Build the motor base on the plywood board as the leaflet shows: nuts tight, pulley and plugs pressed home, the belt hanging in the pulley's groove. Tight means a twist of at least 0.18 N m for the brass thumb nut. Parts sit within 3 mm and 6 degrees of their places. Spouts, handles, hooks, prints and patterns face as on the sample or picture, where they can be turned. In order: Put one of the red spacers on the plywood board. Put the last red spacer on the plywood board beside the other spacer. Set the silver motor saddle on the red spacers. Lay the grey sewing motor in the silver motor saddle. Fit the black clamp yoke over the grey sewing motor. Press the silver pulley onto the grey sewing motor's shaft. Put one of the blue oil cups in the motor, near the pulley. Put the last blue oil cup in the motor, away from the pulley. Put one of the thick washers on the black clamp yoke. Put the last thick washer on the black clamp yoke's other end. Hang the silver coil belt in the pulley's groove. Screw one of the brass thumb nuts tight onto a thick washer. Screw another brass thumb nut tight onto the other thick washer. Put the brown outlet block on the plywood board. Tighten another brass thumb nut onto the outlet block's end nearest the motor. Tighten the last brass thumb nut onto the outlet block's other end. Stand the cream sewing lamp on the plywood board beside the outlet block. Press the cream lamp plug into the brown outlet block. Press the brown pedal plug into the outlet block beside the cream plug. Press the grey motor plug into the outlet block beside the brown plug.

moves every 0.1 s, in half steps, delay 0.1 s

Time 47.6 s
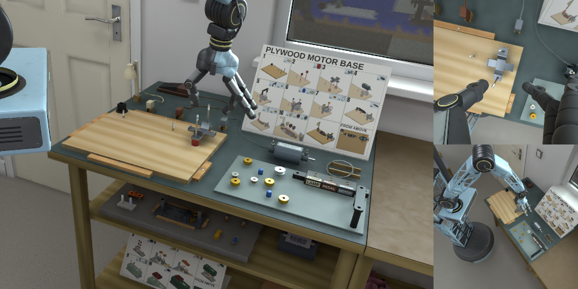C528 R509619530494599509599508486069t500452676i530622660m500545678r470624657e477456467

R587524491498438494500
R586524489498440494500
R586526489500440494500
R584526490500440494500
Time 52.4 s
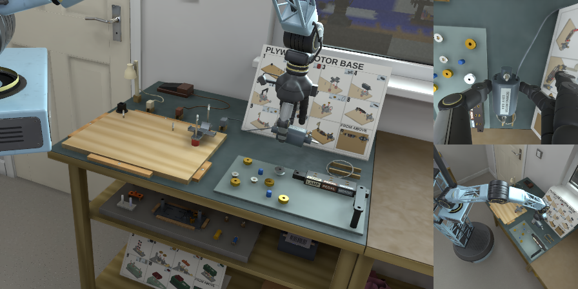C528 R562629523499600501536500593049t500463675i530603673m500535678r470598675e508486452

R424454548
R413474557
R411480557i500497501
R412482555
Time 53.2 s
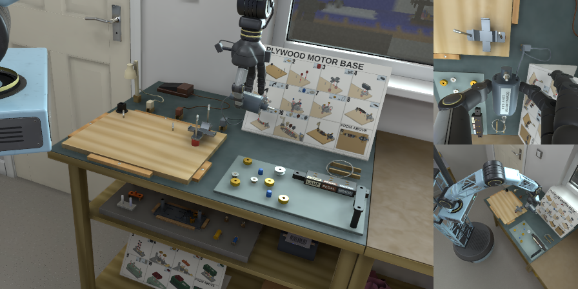C528 R528616545500600500536500593049t500463675i530597675m500535678r470594676e492471465

R400490493
R404494472
R414496463
R435498468
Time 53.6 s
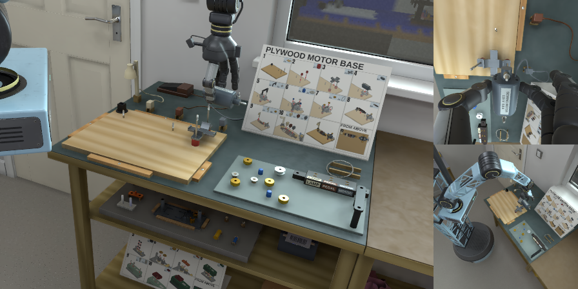C528 R507615545500600500536500593049t500463675i530596676m500535678r470594676e483463467

R458498476
R480496487
R494494496
R500494500
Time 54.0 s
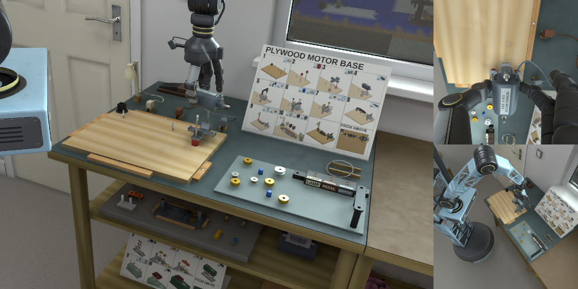C528 R497616539500600500536500593049t500463675i530596676m500535678r470594676e478458467

hold
R500498500499500498500
R500512500498500494500
R498528501496502491500
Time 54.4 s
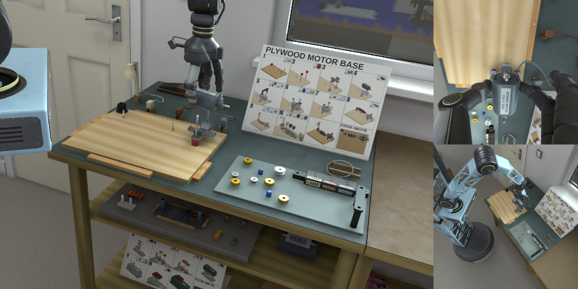C528 R497616540500600500536500593049t500463675i530596676m500535678r470594676e478458467

R496540501496502489500
R496546501496500491500
R498550501498500494500
R500550500499500496500e509532533
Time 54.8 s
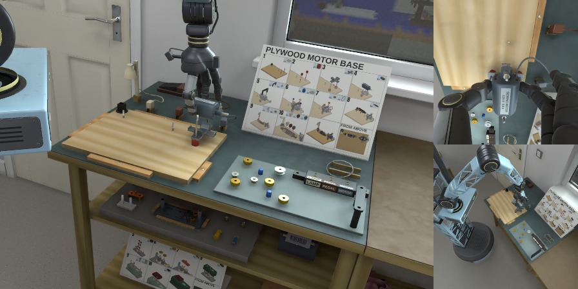C528 R497625540505600497537500593049t500463675i530596676m500535678r470594676e476462476

R500536500e509524522
R499522498e503516518
R499514498e499510513
R499514498e498510512
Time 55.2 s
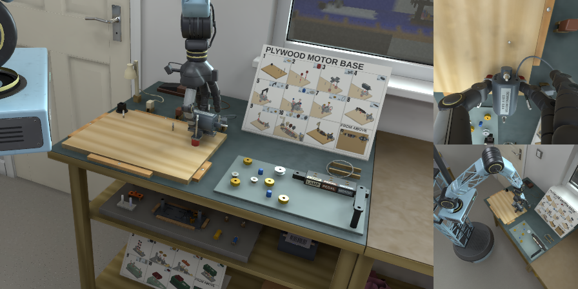C528 R497634540506600497537501593049t500463675i530596676m500535678r470594676e479467482

Re497504508
hold
hold
hold
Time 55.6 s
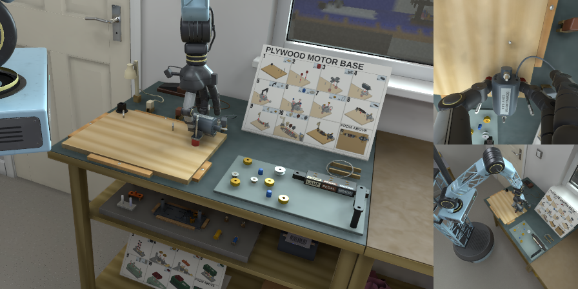C528 R497637540507600497537500593049t500463675i530596676m500535678r470594676e479469483

R500502500t500516496m500475493
Rt500499500m500499500
R500500500500500500500m500500501
Rm500501500
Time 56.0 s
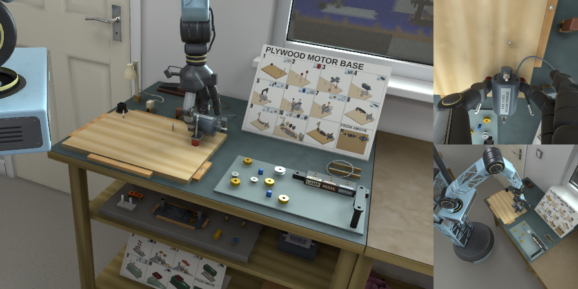C528 R497637540507600497537500593052t500461676i530596676m500536678r470594676e479469483

Rt500501500
Rt500499500i500502499m500501500r500502499
Rt500496500i500504498m500505500r500504498
Rt500491500i500516491m500509500r500514493
Ri500517490m500507500r500522488
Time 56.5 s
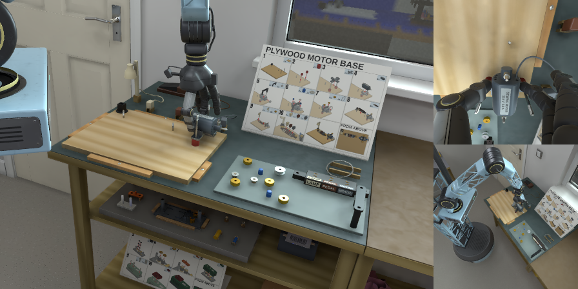C528 R497637540507600497537500593058t500458676i530598675m500540678r470597674e479469483

Rt500496500i500516490m500503500r500519488
Ri500514489r500514489
Ri500510492r500505495
Ri500507494r500510492
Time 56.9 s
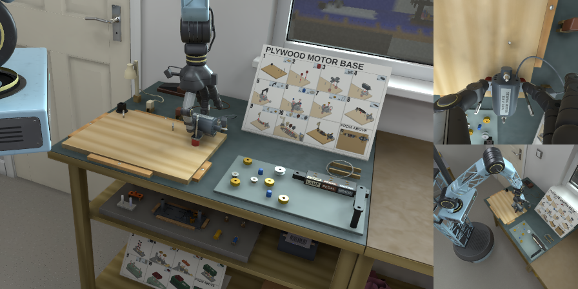C528 R497637540507600497537500593068t500453676i530619662m500545678r470617664e479469483

hold
Ri500502498
Rr500503497
hold
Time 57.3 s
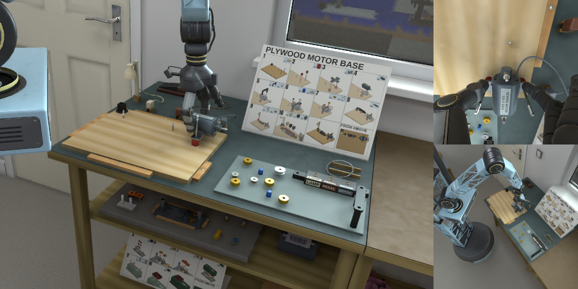C528 R497637540507600497537500593068t500453676i530624657m500545678r470624658e479469483

hold
R499478498t500497500m500503500r500503497
R499454498t500493500m500507500
R505426496t500490500m500510500
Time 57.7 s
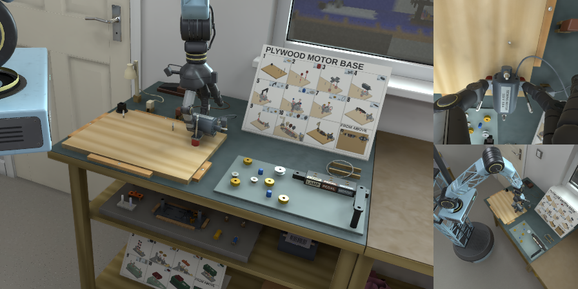C528 R497634540507600497537500593071t500452676i530624657m500546678r470622660e478468482

R513414490t500488500m500511500
R537430470t500488500m500511500
R563458447501500502500t500488500m500512500
R582488435t500488500m500512499
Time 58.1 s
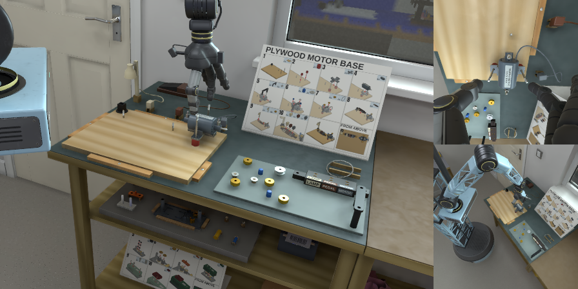C528 R502619535507600497536500593097t500439676i530624657m500559679r470622659e475458472

R586504431t500488500m500512499
R584510431499500503500t500491500
R584510431m500504500e549520439
R586510431501500502500e546520438
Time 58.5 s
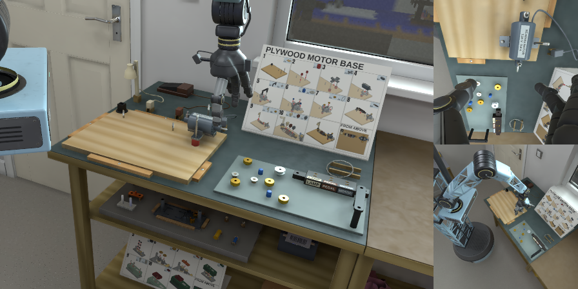C528 R520619521505600497536500593122t500427676i530624657m500572678r470622659e483459459

R586510431
R584510431501500502500
R583510432
R584510431
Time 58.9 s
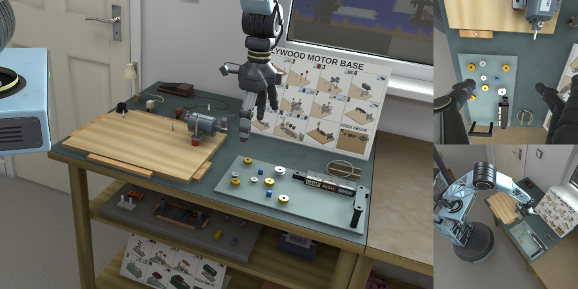C528 R538621506504600498536500593124t500426676i530624657m500573678r470622659e493463446

R584510431500500500500
R584510431501500502500
R584510430e534534441
R584510431
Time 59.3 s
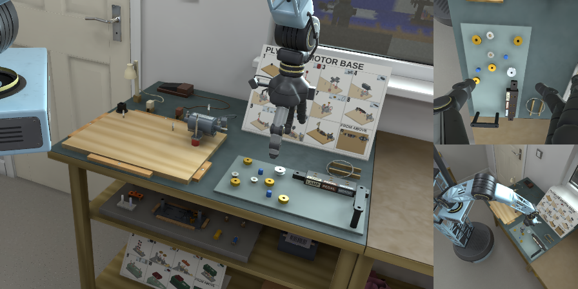C528 R557623491502600499536501593124t500425676i530624657m500573678r470622659e500469435

R584510431500500500500
R584510431
R584510431500500500500
R584510431503500501500
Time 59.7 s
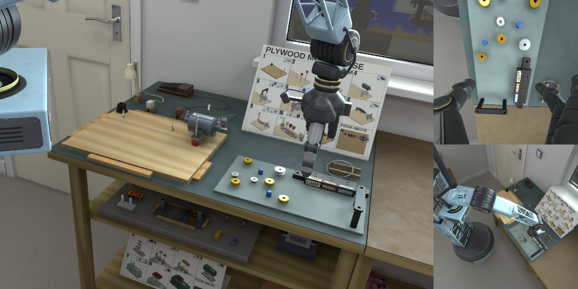C528 R575626476501600499536501593124t500425676i530624657m500573678r470622659e507477424

R583510434
R583510432500500500500
R576508437e524548464
R559508453500500500500e518540471
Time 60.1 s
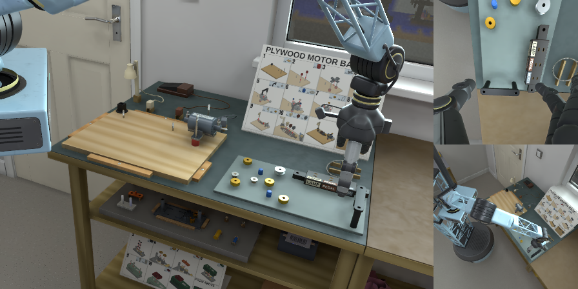C528 R593628462500600500536500593124t500425676i530624657m500573678r470622659e513488415

R540506466
R520502485
hold
hold
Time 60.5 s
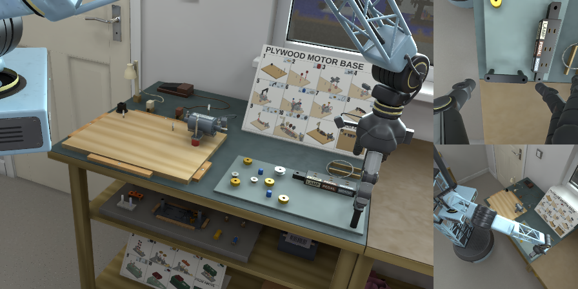C528 R600629456500600500536500593124t500425676i530624657m500573678r470622659e516494410

hold
R501514502
R501530502
R501538502
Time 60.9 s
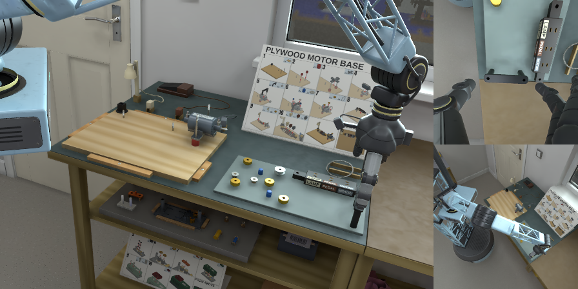C528 R600631456500600500536500593124t500425676i530624657m500573678r470622659e516495411

R501538502
R500530500
R500520500
R498510501
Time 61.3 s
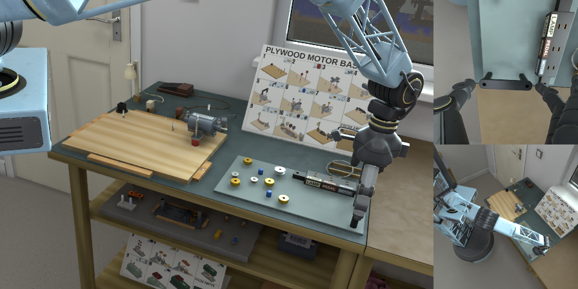C528 R601638456500600500536500593124t500425676i530624657m500573678r470622659e518500412

hold
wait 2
Rt500505500m500496500r500503497
Rt500506500m500495500
Rm500495500
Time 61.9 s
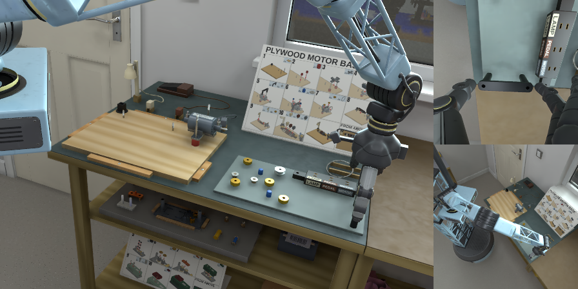C528 R600639456500600500536500593120t500428676i530624657m500571678r470622660e518500412

Rm500494500r500503497
Rm500494500
Rt500502500m500494500
Rt500503500m500494500
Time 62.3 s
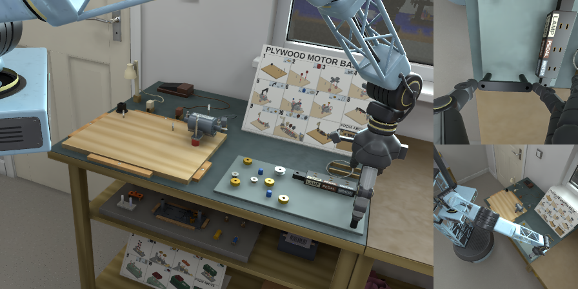C528 R600639456500600500536500593110t500431676i530624657m500564678r470621660e518500412

Rt500501500m500496500
Rt500505501i500496504m500490501r500502499
Rt500510501i500493506m500482501r500497502
R500488500t500513501i500493506m500481500r500493505
R499470503t500515500i500492506m500480499r500492506
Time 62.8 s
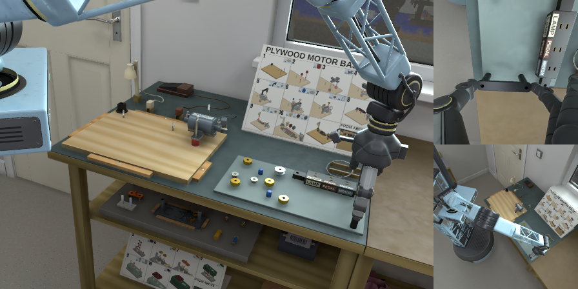C528 R600639456500600500536500593106t500431676i530620661m500561678r470619662e518500412

R483458516i500492506r500492506
R453460538i500492506r500492505
R431466558i500492505m500479499r500492505e474444521
R420472564i500492505r500492505e474446526
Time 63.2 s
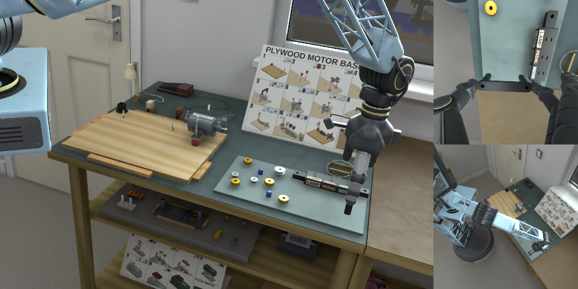C528 R594631461500600500536500593106t500433676i530611668m500561678r470609669e515493413

R420476564i500492505r500492505
R419476567i500492504r500492504
R417476568
R417478568
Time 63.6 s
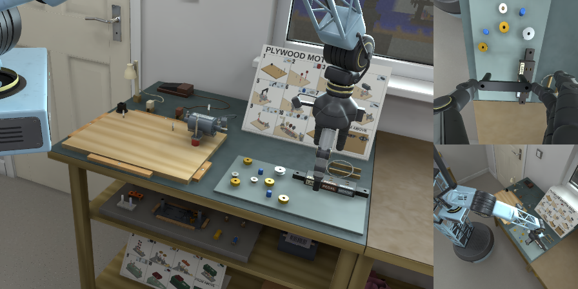C528 R576626476501600500536500593106t500433676i530600674m500561678r470599674e509481420

R419478567i500496502r500496501
R419478567
R417476568e471464535
R417476568e471468535
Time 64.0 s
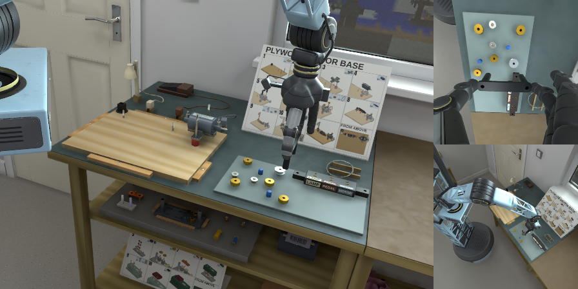C528 R559621490501600500536500593106t500432675i530596676m500561678r470594676e502471430

R419476567e468468539
R419478567e467470541
R417478568e467472541
R417478568
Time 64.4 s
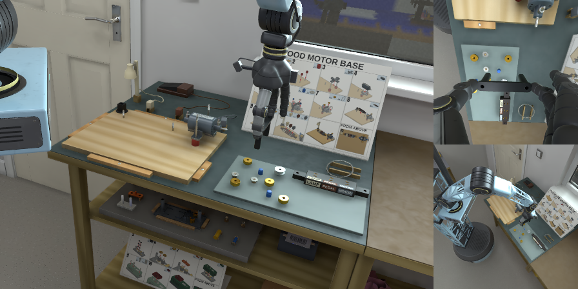C528 R541616505501600500536500593106t500432675i530595676m500561678r470594676e495464438

R417476568
R419476567
R418478565
R419478567
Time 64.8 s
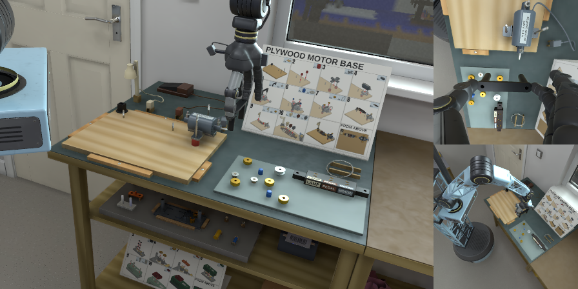C528 R523611520500600500536500593106t500432675i530595676m500561678r470594676e487458448

R419478567
R422478564e469486534
R434480555e474490528
R451486539501502502500e482494520
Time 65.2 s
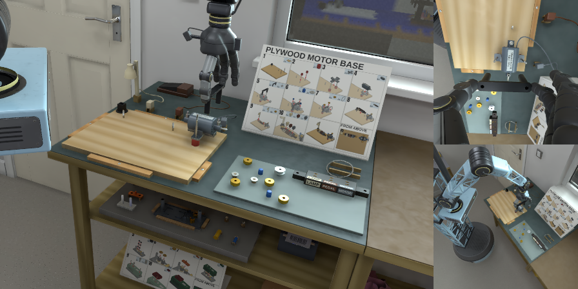C528 R506606534500600500536500593106t500432675i530595676m500561678r470594676e479454457

R471492525e489496511
Re495498504
hold
R502498499
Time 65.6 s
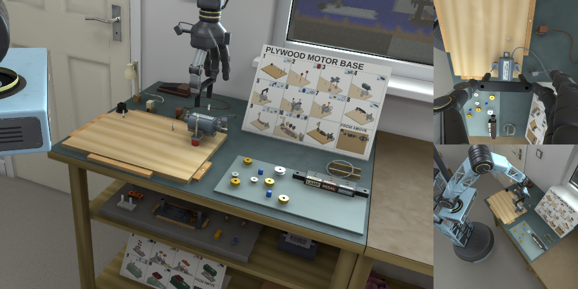C528 R501605538500600500537500593106t500432675i530595676m500561678r470594676e476453461

hold
hold
R500516500501498497500
R500530500502498495500
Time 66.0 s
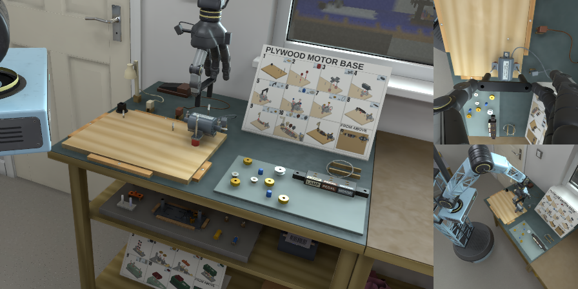C528 R501605538500600500537500593106t500432675i530595676m500561678r470594676e476453461

R500532500
R498524501501500497500
R499524498
R500528500
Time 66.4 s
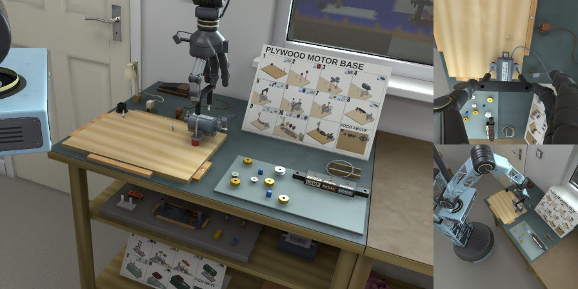C528 R501612538502600501536498593106t500432675i530595676m500561678r470594676e477455464

R500544500
R500558500e521532526
R499562498e522534528
R500554500e517530526
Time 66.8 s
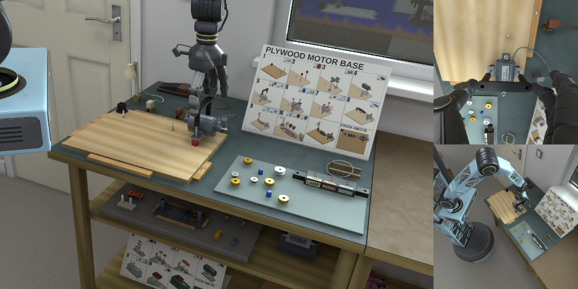C528 R501622538502600501536498593106t500432675i530595676m500561678r470594676e480460468

R500538500
R500524500
R500510500
R499502498
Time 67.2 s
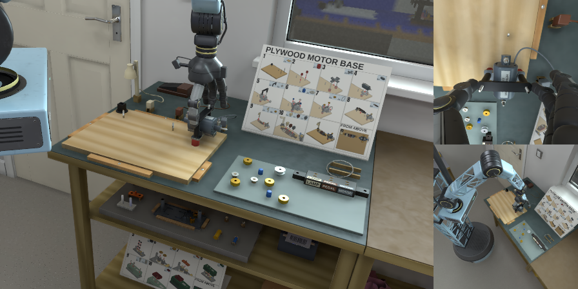C528 R501630539502600501536498593106t500432675i530595676m500561678r470594676e483466473

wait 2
R500500500t500511501i500499500m500484500
Rt500504500i500499500m500495500
Rt500499500i500501500m500501500
Ri500501500
Rt500499500
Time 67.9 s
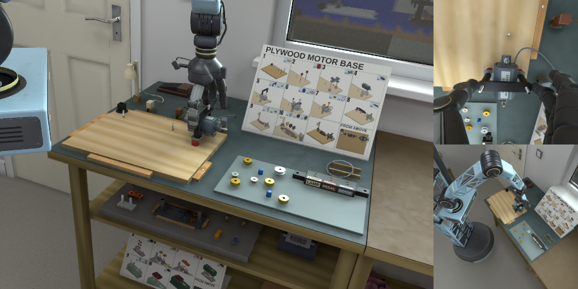C528 R501630538503600501536498593109t500431675i530596676m500563678r470594676e483466473

Rt500499500m500501500
Rt500496501i500503498m500503500r500504498
Rt500496501
Ri500508496m500503500r500508496
Rt500497500i500515491m500505500r500517491
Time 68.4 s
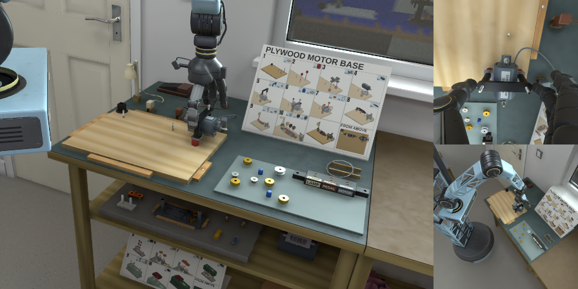C528 R501630538503600501536498593115t500427676i530597675m500565678r470597675e483466473

Rt500497500i500519488m500505500r500516491
Rt500498500i500516489m500504500r500517489
Ri500512491r500512491
Rt500501500i500508494r500509493
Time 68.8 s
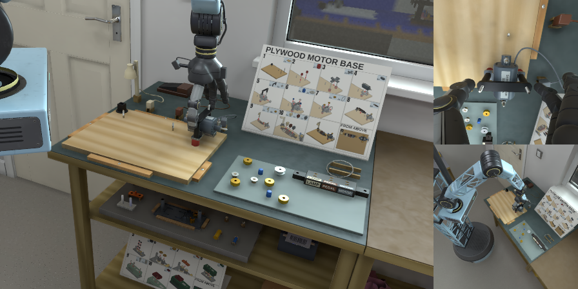C528 R501630538503600501536498593123t500424676i530616664m500570678r470615665e483466473

R500496500t500498500i500505496m500498500r500506495
R500480500t500501500m500494500
R501464497t500505500i500501499m500491500
R514458488500496496500t500509500m500490500
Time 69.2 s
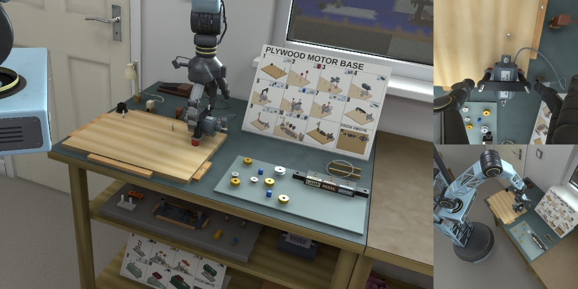C528 R501628539503600501536498593122t500423676i530625657m500569678r470624657e482465472

R531466475499492492500t500511500m500489500
R545488467498490490500t500510500m500489500
R552508462497490488500t500508500m500489500
R554518459497488488500t500508500m500489500
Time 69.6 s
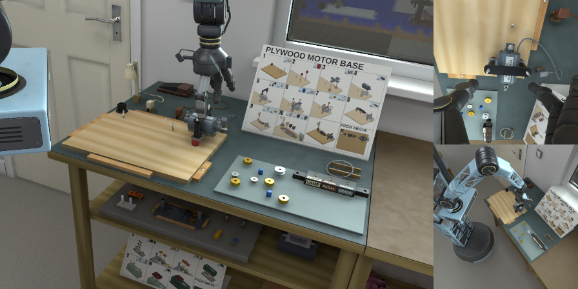C528 R507622534508600501531497595099t500434676i530625657m500556678r470625657e480460468

R554520459497486486500t500508500m500488500
R556520456497488486500t500509500m500488500
R554518459497488486500t500510500m500488500
R554518459497488486500t500509500m500490500e499504509
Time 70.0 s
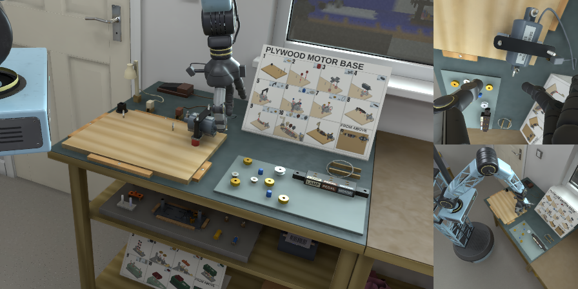C528 R519626525516599500522496598076t500442676i530625657m500542678r470625657e480460468

R554518457498488486500t500509500m500495500e496504512
R554518457498488486500t500510500m500496500
R553518459497486486500t500511500m500498500
R553518459497488486500t500512499
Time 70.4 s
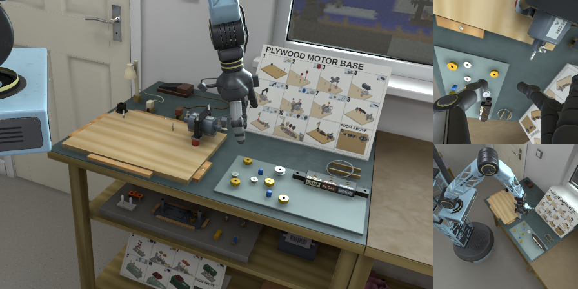C528 R531630516526597501512496599057t500453676i530625657m500533678r470625657e480462470

R553518461498488486500t500501499m500497499
R543514468497490488500t500504499i500497503m500492498r500497503
R530508477499494492500t500503500i500499500m500501500r500499500e479512543
R525506481499496492500t500504500m500503501e481512538
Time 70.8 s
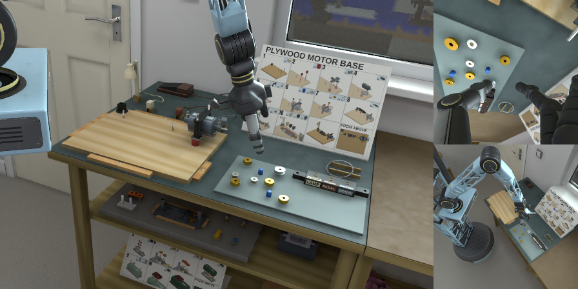C528 R542634508534594502503497600045t500460676i530625657m500529677r470625657e477464479

R524506484497494493500t500504500i500501499r500501499
R523508482498494494500i500503497m500495499r500503497e493512525
R525508481498496494500i500505496m500501500r500505496e521508487
R526508479500496494500i500505496r500505496e542506459
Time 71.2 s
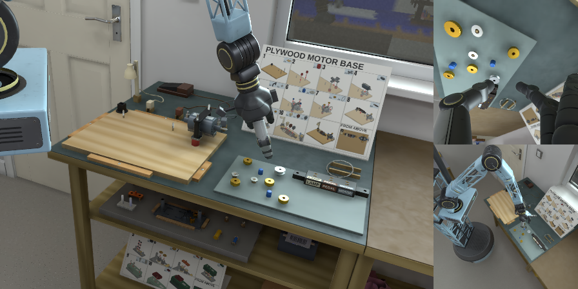C528 R547636504538592502499498600042t500465676i530621661m500530678r470621661e475467485

R527508481500494494500m500503501e543506452
R525508481500494494500t500501500i500502498r500502498e538508456
R529508480499494492500e540510456
R529508480499492492500
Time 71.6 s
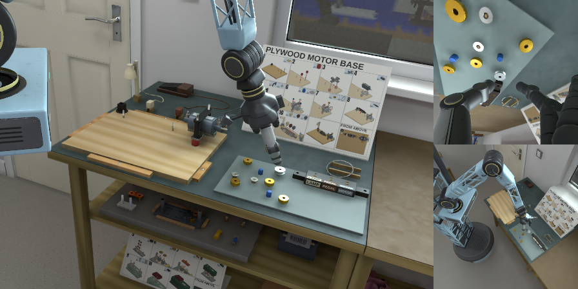C528 R553638499542591503495499600043t500465676i530625657m500532678r470625657e483468477

R518506486
hold
hold
hold
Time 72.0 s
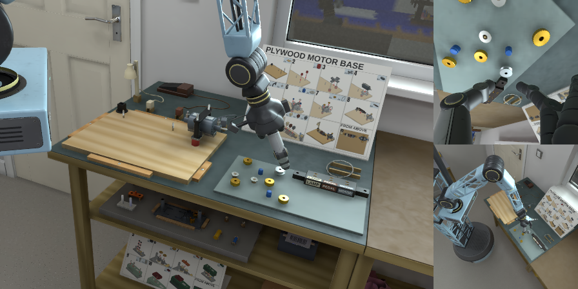C528 R557639497545589504492500600043t500466676i530624657m500532678r470624657e488470471

hold
hold
R499516498
R499530498
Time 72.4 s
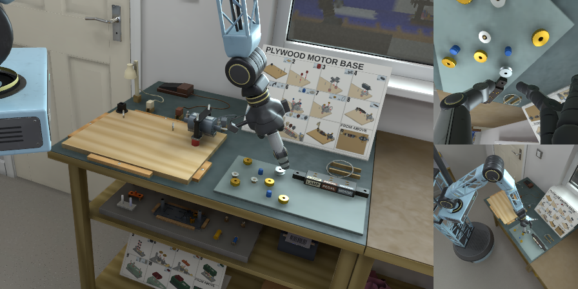C528 R557639497545589504492500600043t500466676i530624657m500532678r470624657e488470470

R501540497
R500536500
R500530500
R500520500
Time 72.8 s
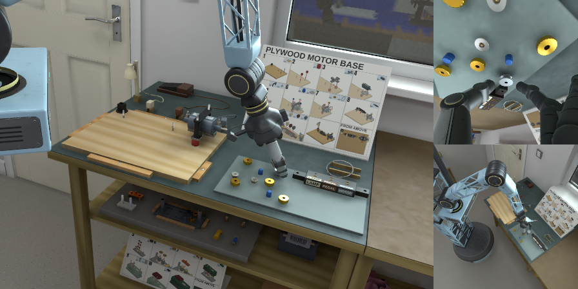C528 R557646496545589504492500600043t500466676i530624657m500532678r470624657e494476469

R500510500
R500502500
hold
hold
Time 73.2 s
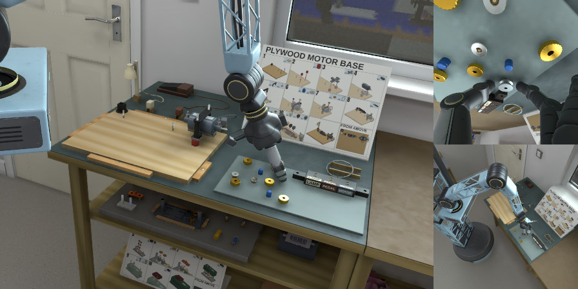C528 R557649496545589504492500600042t500466675i530624657m500532678r470624657e496478468

Rt500503501m500496500
Rt500504500m500495500
Rt500505500m500495500
Rt500505500m500495500
Rt500505500m500495500
